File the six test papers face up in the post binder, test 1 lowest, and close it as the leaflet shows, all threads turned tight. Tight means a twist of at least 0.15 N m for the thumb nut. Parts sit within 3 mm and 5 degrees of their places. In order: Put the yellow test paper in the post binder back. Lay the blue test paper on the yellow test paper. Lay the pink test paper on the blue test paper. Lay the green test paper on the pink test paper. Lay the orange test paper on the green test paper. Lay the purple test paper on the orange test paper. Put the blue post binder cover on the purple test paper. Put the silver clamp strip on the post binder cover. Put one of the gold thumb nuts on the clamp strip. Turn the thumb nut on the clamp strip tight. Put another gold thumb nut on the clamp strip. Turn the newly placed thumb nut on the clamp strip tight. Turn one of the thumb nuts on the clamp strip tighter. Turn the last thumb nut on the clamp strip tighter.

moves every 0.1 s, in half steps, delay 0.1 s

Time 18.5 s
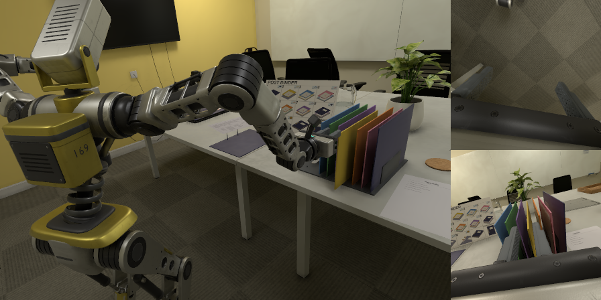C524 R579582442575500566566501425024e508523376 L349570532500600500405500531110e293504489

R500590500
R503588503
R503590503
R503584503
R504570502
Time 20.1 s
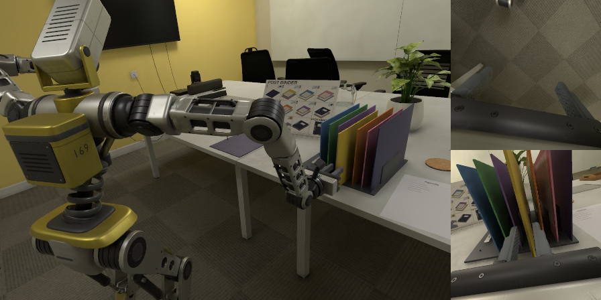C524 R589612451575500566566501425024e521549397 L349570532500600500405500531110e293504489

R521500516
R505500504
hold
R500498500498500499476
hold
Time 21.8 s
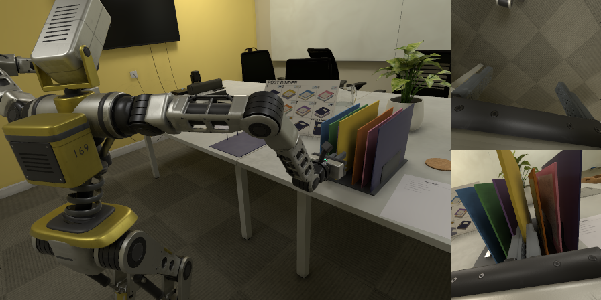C524 R593602454575501566566501425004e520543392 L350570532500600500405500531110e293504489

R494466495
R490430489
R487408485e467452437
R486402487
R484398486
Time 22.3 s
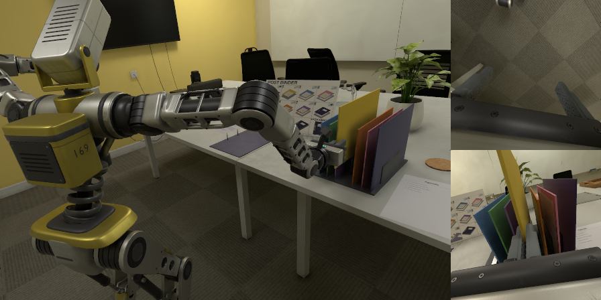C524 R590585451575501566566501425004e513532379 L350570532500600500405500531110e293504489

R484396486
R484396486
R486400487
R488416488
R491436491
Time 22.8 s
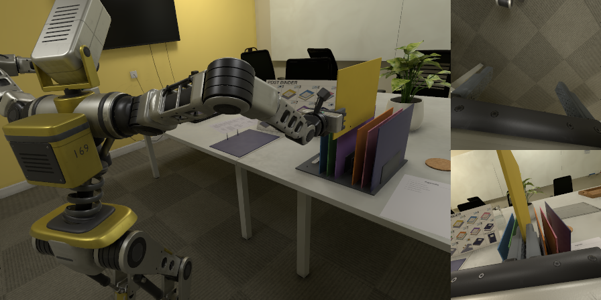C524 R586558448575501566566500425004e501519368 L349570532500600500405500531110e293504489

R495466496
R498488499
R500498500
hold
R496500505503500499500
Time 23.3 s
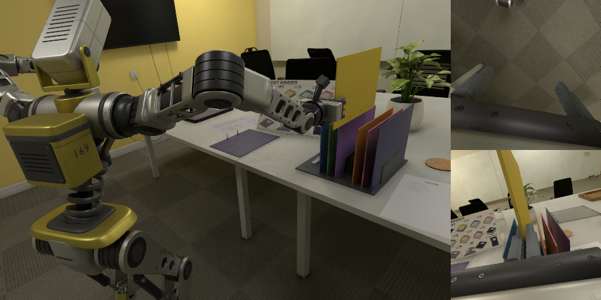C524 R585554447575501566566501425004e499518367 L350570532500600500405500531110e293504489

R479498528509500504500
R460498555517502512500
R446498572520500518500
R438500580522498519500
R435498583524500520500
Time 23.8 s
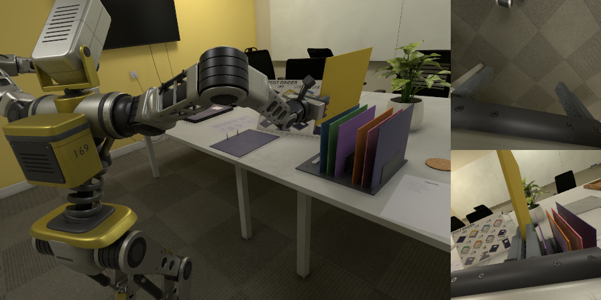C524 R574554462575501566564520426004e502517371 L349570532500600500405500531110e293504489

R434498584523500521500
R434498584523498521500
R434498584524498520500
R436500585524500520500
R436502585524500520500
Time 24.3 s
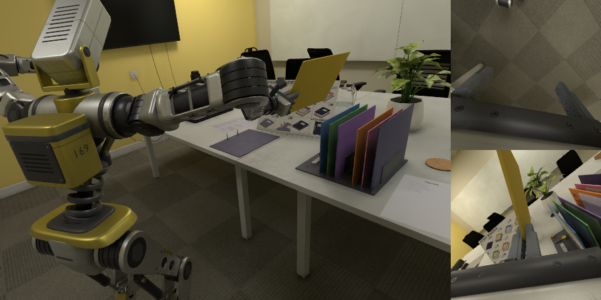C524 R556554485576503565556548433004e513526382 L349570532500600500405500531110e293504489

R435506583524498520500
R435510583524498520500
R436518583522500519500
R437526582522500519500
R439534578522500519500
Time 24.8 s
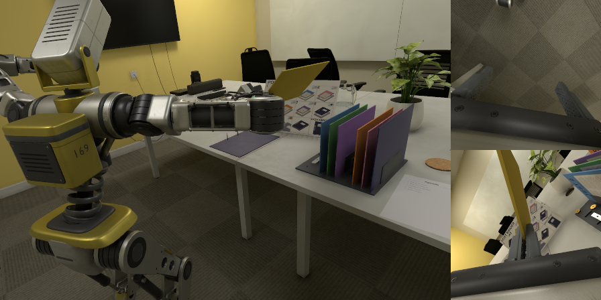C524 R538559508576504565543572445004e523550405 L350570532500600500405500531110e293504489

R440540576522500519500
R442546575520498518500
R443552573519498517500e474566587
R445558570519500517500
R445558570519500515500
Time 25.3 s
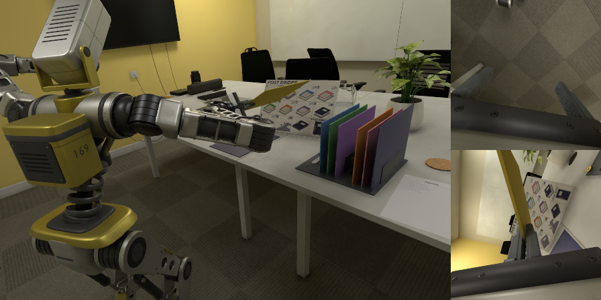C524 R523573528576506565528587460004e517571430 L350570532500600500405500531110e293504489

R446560568519500515500
R446560568519500517500
R446560568519498517500
R446558568519498517500
R446558568519500517500
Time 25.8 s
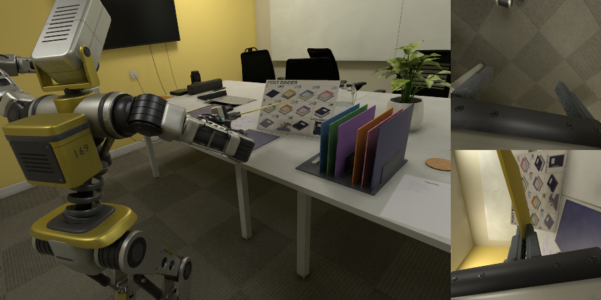C524 R508590547575506566512596476004e502586448 L350570532500600500405500531110e293504489

R446560568519500517500e431526561
R446560568519500517500e428520558
R449558565519500517500e425516554
R459564552514498513500e435512543
R473566536509498509500
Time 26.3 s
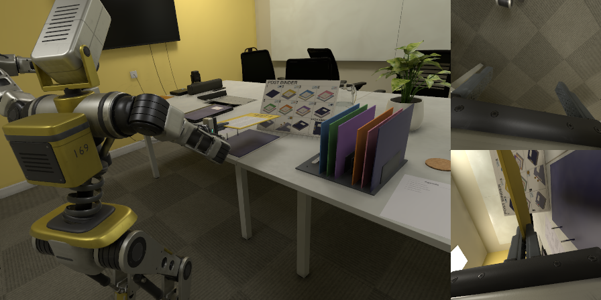C524 R494607564574507566497600493004e482592463 L349570532500600500405500531110e293504489

R487564518506500505500
R496556505
R500532500
R501510498
hold
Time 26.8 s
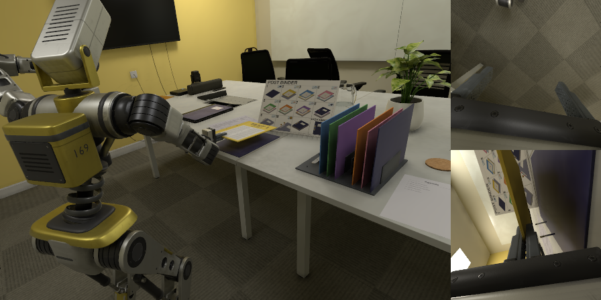C524 R492619567574508567494600495004e475593466 L350570532500600500405500531110e293504489

hold
R501502498
R500506496
R500510496
R500510496
R499510497
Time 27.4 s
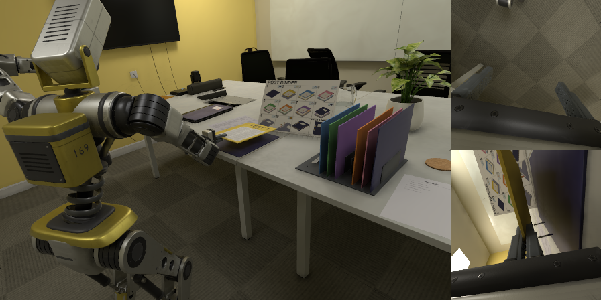C524 R492620566574508566494600495004e475594465 L349570532500600500405500531110e293504489

R500510500
R500512500
R500512500
R500514500
R500518500
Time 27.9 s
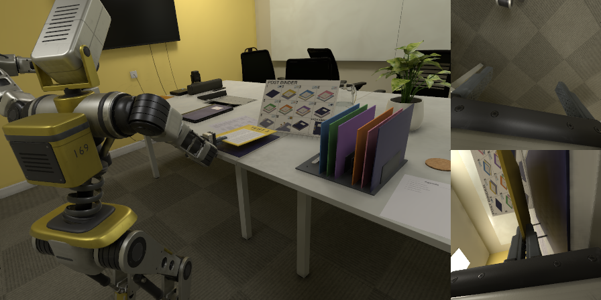C524 R492624566574508567494600495004e473595465 L349570532500600500405500531110e293504489

R500524500
R500528500
R498518499
hold
hold
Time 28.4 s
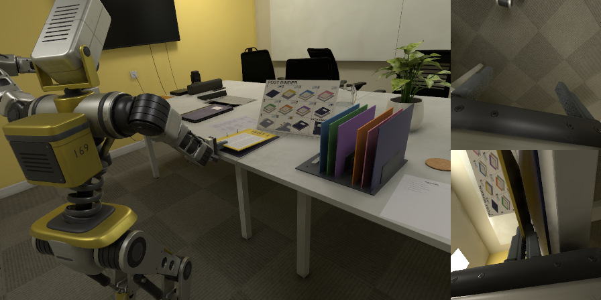C524 R492630566574508566494600495004e469595467 L349570532500600500405500531110e293504489

hold
R503500499500502500510
R503500499500502500509
hold
hold
R494498489
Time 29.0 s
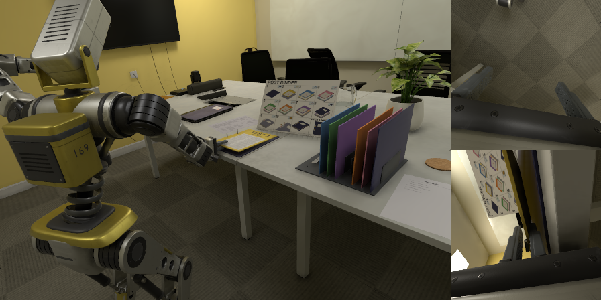C524 R492630566575508566494600495013e469595467 L349570532500600500405500531110e293504489

R485498465
R482498448
R481496445
R490484449495500496511
R506466452490500489500e551500464
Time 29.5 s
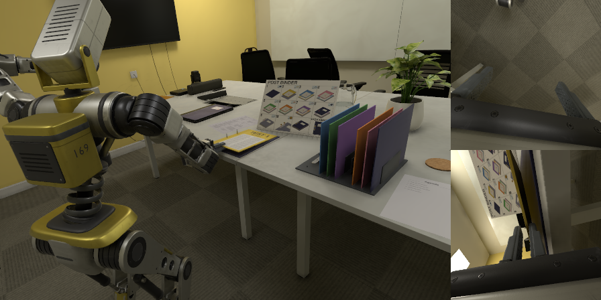C524 R488629555575508566494600494013e477600456 L349570532500600500405500531110e293504489

R526448457484498482500
R544436460478498477500
R555436455474500475500
R562446449473500473500
R569462439471500472500
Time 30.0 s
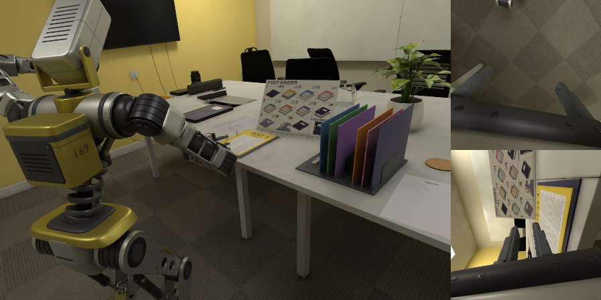C524 R498614542575507566513596475024e496594445 L349570532500600500405500531110e293504489

R573478430471500472500
R574492422473500473500e564454430
R573500419473498473500
R573504419473498473500
R573506419474500475500
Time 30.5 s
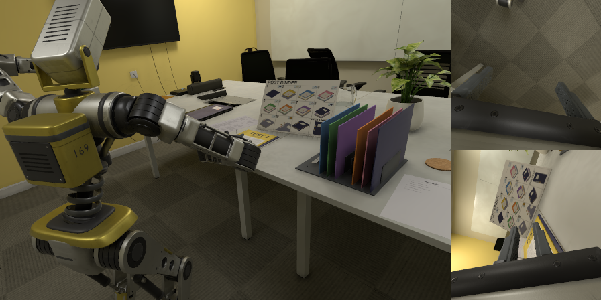C524 R518609521576505565537579451024e513581425 L349570532500600500405500531110e293504489

R573504419474500475500
R573504419474500475500
R573504419474500475500
R573506421472498474500
R573504419473498473500
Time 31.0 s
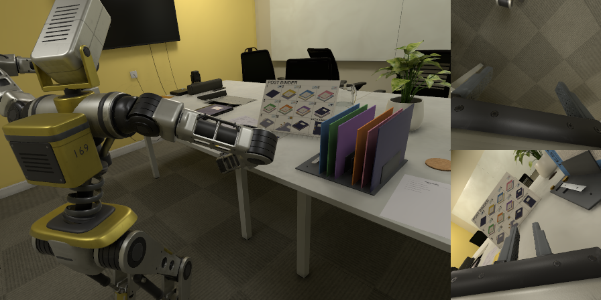C524 R538611499576503565554553434024e520565408 L349570532500600500405500531110e293504489

R573504419475500473500
R573506419474500475500
R573506419472500474500
R575504424474498475500
R579504430476498476500
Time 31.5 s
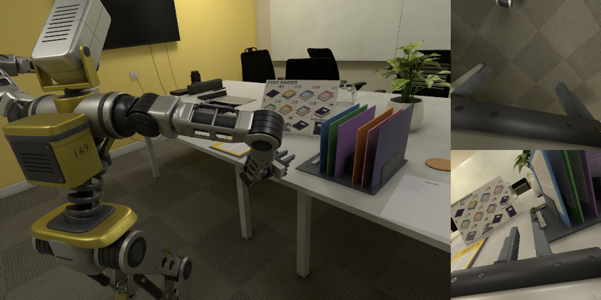C524 R559612477575501566564519426024e521552398 L349570532500600500405500531110e293504489

R575504455480500482500
R567502493485500489500
R549500513494500495500
R522500510
R504500502500502500500
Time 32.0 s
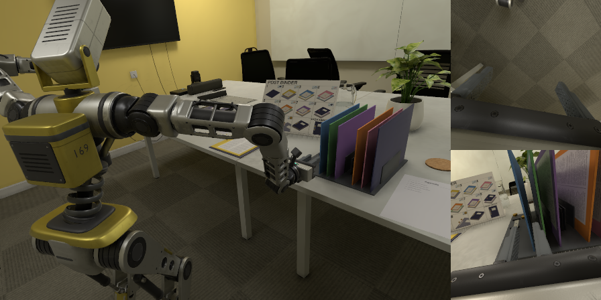C524 R576612471575500567567501425024e521551398 L349570532500600500405500531110e293504489

hold
hold
R515500515
R533500530
R539500535
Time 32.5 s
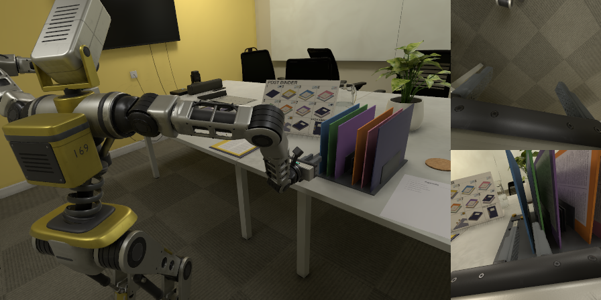C524 R578612473575500566566501425024e521553400 L349570532500600500405500531110e293504489

R539500535
R535500533
R531500529
R519500517
hold
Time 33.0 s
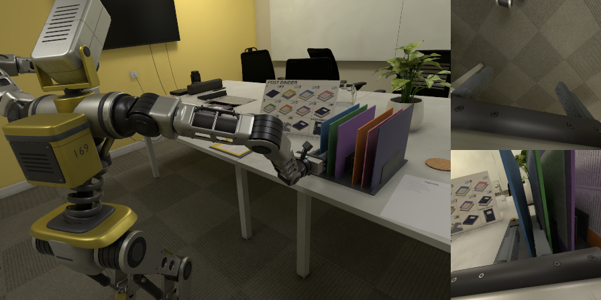C524 R588612482575500566566501425024e521559404 L349570532500600500405500531110e293504489

hold
R500500500500500500476
hold
hold
hold
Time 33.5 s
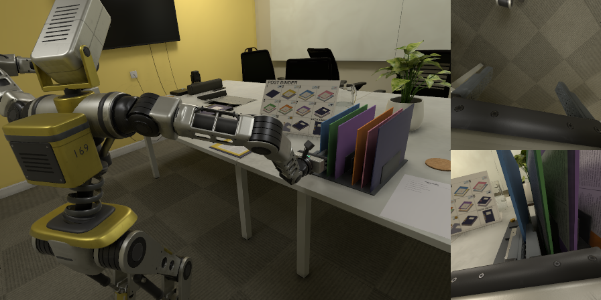C524 R588612482575500566566501425004e521559404 L349570532500600500405500531110e293504489

hold
hold
R495468496
R489436491
R480414480
R470416474
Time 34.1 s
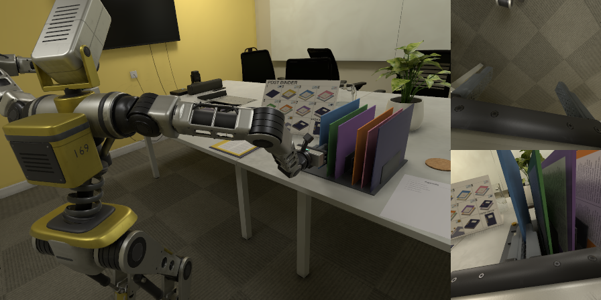C524 R586601480575502566566501425004e522549399 L349570532500600500405500531110e293504489

R470428474
R477444479
R487470490
hold
R502498501
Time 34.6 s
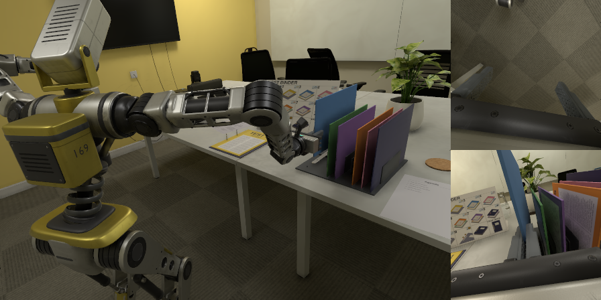C524 R580590475575501566566501425004e520537393 L349570532500600500405500531110e293504489

hold
hold
hold
R475500526510500507500
R449504551521500516500
R430506567527500523500
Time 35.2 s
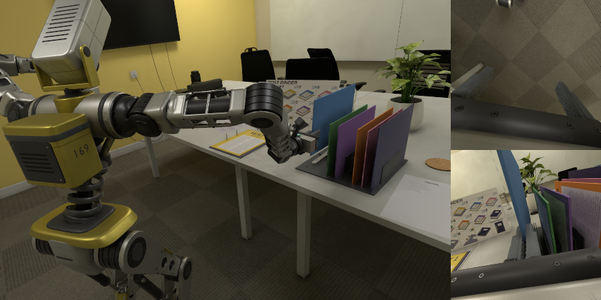C524 R575590481575501566565511425004e521540394 L350570532500600500405500531110e293504489

R425506576529500524500
R421506579529500524500
R421506579528498526500
R422506577530498526500e503556552
R422508577530500526500
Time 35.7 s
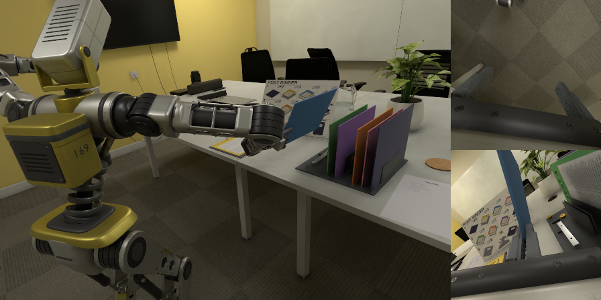C524 R554593502575503566557546432004e522554404 L350570532500600500405500531110e293504489

R421508579530500526500
R422512577528498526500
R424512578528498526500
R422514577528500526500
R422516577530500526500
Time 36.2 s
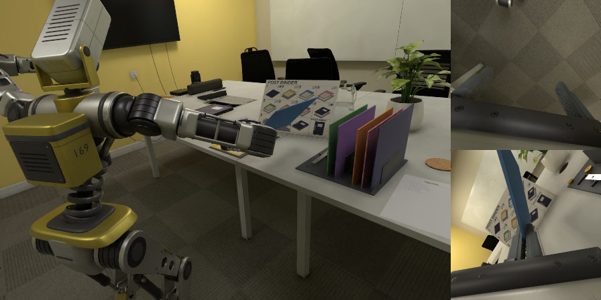C524 R532596523575505566541575448004e518573423 L350570532500600500405500531110e293504489

R422518577530500526500
R423520575528500526500
R423520575528500526500e445546578
R423522575528500526500
R422520577529498524500
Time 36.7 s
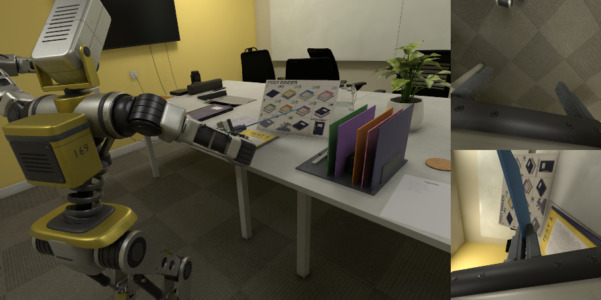C524 R511602544574506567518594471004e503587444 L350570532500600500405500531110e293504489

R423522575528498526500
R426524572526500525500
R437536562523500521500
R450548548519498517500
R471558526509498509500
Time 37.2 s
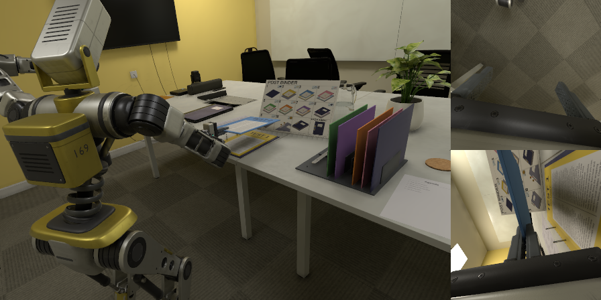C524 R493612562573507568496600494004e482594460 L349570532500600500405500531110e293504489

R490556509
R500536500
hold
hold
hold
R501504498503502499500
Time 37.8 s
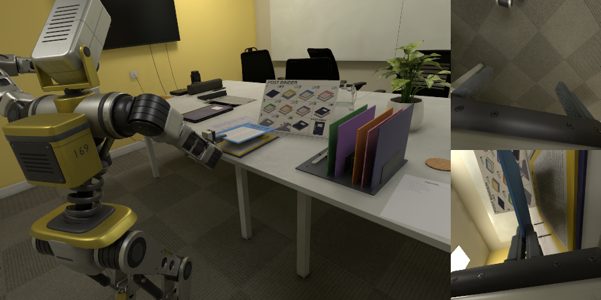C524 R492620563572508568495600494004e478596462 L349570532500600500405500531110e293504489

R501508498
R498510499
R498512499
R500512500
R500512500
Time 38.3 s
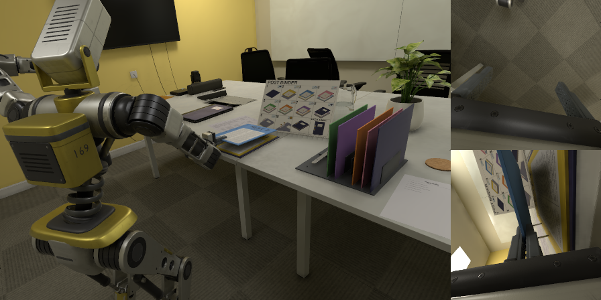C524 R492622563573507568495600495004e476596462 L349570532500600500405500531110e293504489

R500512500
R501514498
R500520500
R500526500
R500518500
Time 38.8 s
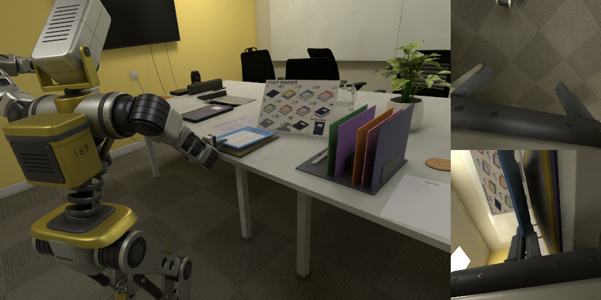C524 R492627563573507568495600495004e473597463 L349570532500600500405500531110e293504489

hold
hold
hold
R501500498500500500510
R501500498500500500509
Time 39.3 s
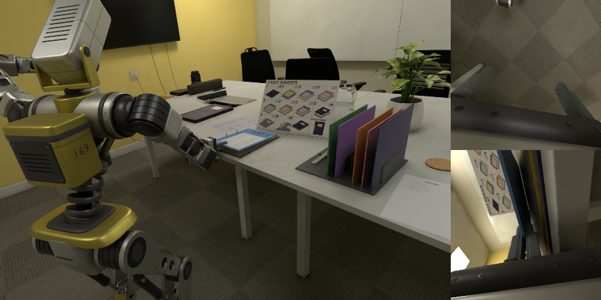C524 R492629563573508568494600495008e473597463 L349570532500600500405500531110e293504489

hold
hold
R494498489e510500493
R487496466e524508476
R483498449
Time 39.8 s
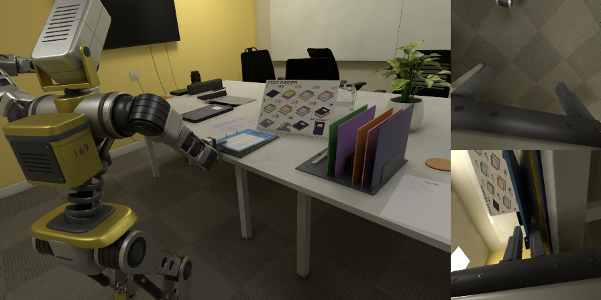C524 R490629560573507568494600495013e475598460 L349570532500600500405500531110e293504489

R481498444
R491484448497500497511
R508464453491500490500
R528448458483502484500
R545436459478502477500
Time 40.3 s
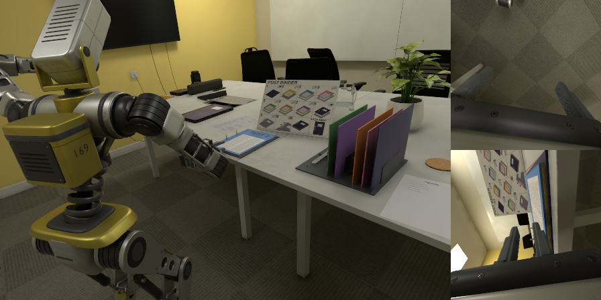C524 R491621546573508567501599488024e486599449 L349570532500600500405500531110e293504489

R558436454475500473500
R568444445475498473500e578458452
R573462434474500475500e576454442
R574480428476500476500e565456433
R574494422479500478500e557454427
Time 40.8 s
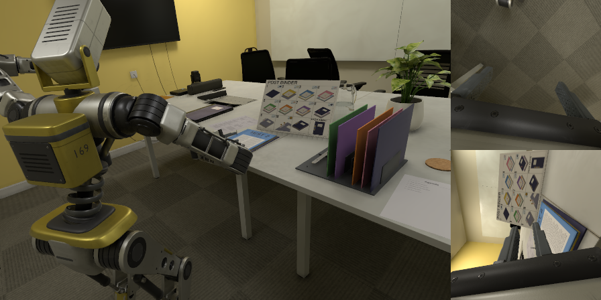C524 R509609529574506567524590464024e506588434 L349570532500600500405500531110e293504489

R575500420480500480500
R575504420480500480500
R573504419480500480500
R573504419482500481500
R573504419482500481500
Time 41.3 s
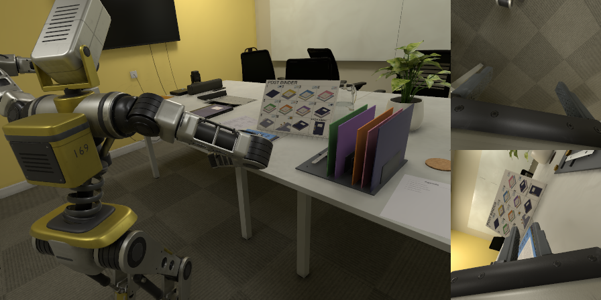C524 R529609507575504566541576449024e518573414 L349570532500600500405500531110e293504489

R573506421480500482500
R573506419480500482500
R576504418480500480500
R575504420480500480500
R573504419480500480500
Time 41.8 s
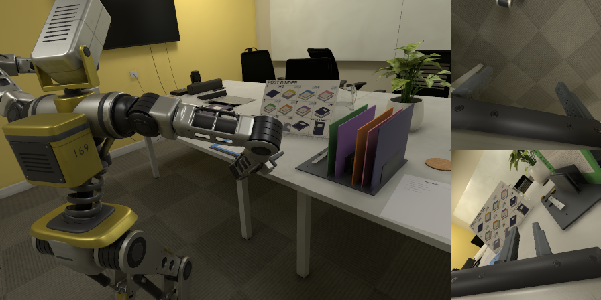C524 R550610485575503566553556437024e521556401 L349570532500600500405500531110e293504489

R573504419480500480500
R573504419480500482500
R573504419480500482500
R573504419480500480500
R573504419480500480500
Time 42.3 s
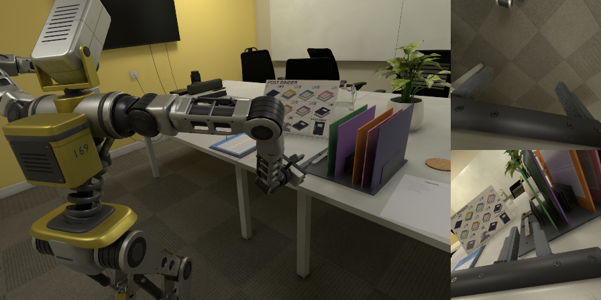C524 R570611462575502566562532429024e521545396 L349570532500600500405500531110e293504489

R573504419480502480500
R573504419480502482500
R574504422481500483500
R578504429482500481500
R574506456485500485500
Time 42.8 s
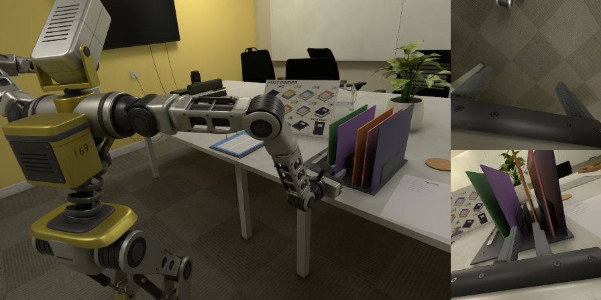C524 R591612441575500566566507425024e521547395 L349570532500600500405500531110e292504489

R569502493491500491500
R549500513
R522500510498502499500
hold
hold
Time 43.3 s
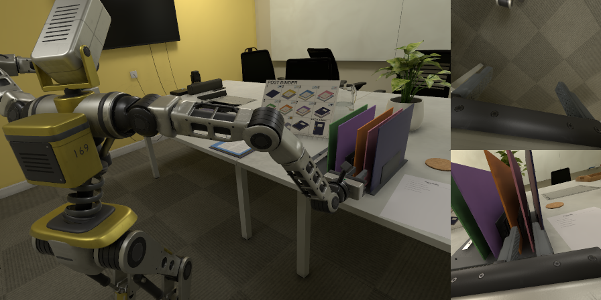C524 R602612440575500566566500425024e521553396 L349570532500600500405500531110e293504489

hold
hold
R517500516
R534500533
R542502538
R541502536
